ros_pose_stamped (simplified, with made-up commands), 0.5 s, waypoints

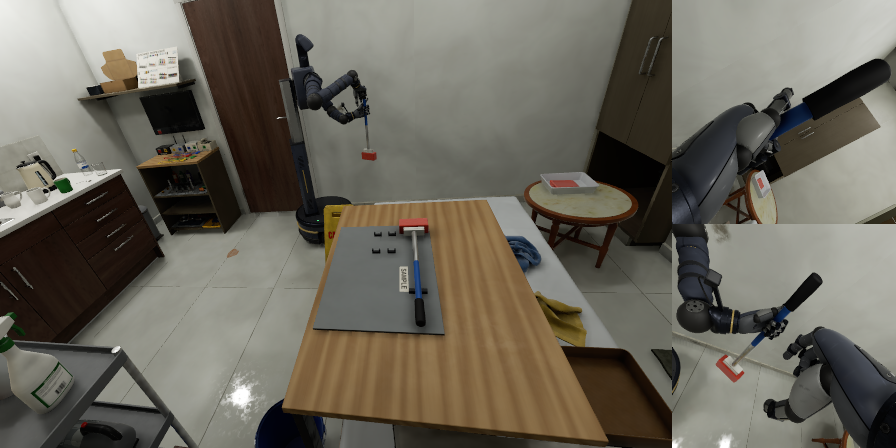R 358 -311 1174, 5 9 -99, 55 83 10, 41, tips 15 8 124, 15 85 125, 7 43 74, -10 40 66, -21 39 60. L 466 -196 1112, 66 -70 26, -72 -69 -5, 0, tips 65 -97 78, 22 -39 60, 5 -39 53, -12 -38 48, -28 -38 58. Base. Camera -146 -2515 1583, 8 85 -51, 97 -18 -14
right_pose: {position: {x: 0.3583, y: -0.3111, z: 1.1737}, orientation: {x: 0.286, y: 0.957, z: 0.049, w: 0.012}}
right_gripper: {position: 0.0414}
right_thumb: {thumb_x: 0.0151, thumb_y: 0.0078, thumb_z: 0.1239}
right_index: {index_x: 0.0150, index_y: 0.0852, index_z: 0.1253}
right_middle: {middle_x: 0.0066, middle_y: 0.0432, middle_z: 0.0740}
right_ring: {ring_x: -0.0099, ring_y: 0.0400, ring_z: 0.0661}
right_little: {little_x: -0.0215, little_y: 0.0393, little_z: 0.0597}
left_pose: {position: {x: 0.4662, y: -0.1960, z: 1.1120}, orientation: {x: 0.550, y: -0.257, z: 0.737, w: 0.296}}
left_gripper: {position: 0.0000}
left_thumb: {thumb_x: 0.0645, thumb_y: -0.0969, thumb_z: 0.0784}
left_index: {index_x: 0.0223, index_y: -0.0386, index_z: 0.0603}
left_middle: {middle_x: 0.0053, middle_y: -0.0390, middle_z: 0.0527}
left_ring: {ring_x: -0.0123, ring_y: -0.0381, ring_z: 0.0480}
left_little: {little_x: -0.0279, little_y: -0.0383, little_z: 0.0578}
base: {forward: 0.0000, left: 0.0000, turn_left: 0.000}

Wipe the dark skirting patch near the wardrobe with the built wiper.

right_pose: {position: {x: 0.3553, y: -0.3101, z: 1.1747}, orientation: {x: 0.286, y: 0.957, z: 0.050, w: 0.014}}
right_gripper: {position: 0.0418}
right_thumb: {thumb_x: 0.0151, thumb_y: 0.0079, thumb_z: 0.1239}
right_middle: {middle_x: 0.0066, middle_y: 0.0440, middle_z: 0.0734}
right_ring: {ring_x: -0.0100, ring_y: 0.0408, ring_z: 0.0660}
right_little: {little_x: -0.0207, little_y: 0.0393, little_z: 0.0591}
left_pose: {position: {x: 0.4627, y: -0.1958, z: 1.1139}, orientation: {x: 0.550, y: -0.258, z: 0.737, w: 0.295}}
left_thumb: {thumb_x: 0.0644, thumb_y: -0.0960, thumb_z: 0.0798}
left_index: {index_x: 0.0224, index_y: -0.0408, index_z: 0.0575}
left_middle: {middle_x: 0.0051, middle_y: -0.0435, middle_z: 0.0528}
left_ring: {ring_x: -0.0126, ring_y: -0.0406, ring_z: 0.0460}
left_little: {little_x: -0.0282, little_y: -0.0402, little_z: 0.0557}
base: {forward: 0.0348, left: -0.0006, turn_left: -0.039}
